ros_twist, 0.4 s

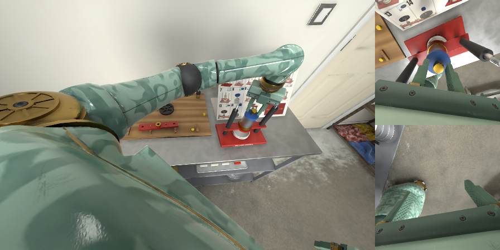R 351 -449 753, 0 0 -100, 0 -100 0, 110. L 568 59 995, 1 0 -100, 17 -99 1, 35. Base. Head 40 55. Camera 112 46 1391, 44 37 -82, 64 -77 0

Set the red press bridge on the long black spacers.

right_twist: {linear: {x: 0.000, y: 0.000, z: 0.000}, angular: {x: 0.00, y: 0.00, z: 0.00}}
right_gripper: {position: 0.110}
left_twist: {linear: {x: -0.008, y: 0.034, z: 0.076}, angular: {x: 0.00, y: 0.03, z: 0.06}}
left_gripper: {position: 0.035}
cmd_vel: {linear: {x: 0.000, y: 0.000}, angular: {z: 0.000}}
head: {pan: 0.00, tilt: 0.00}
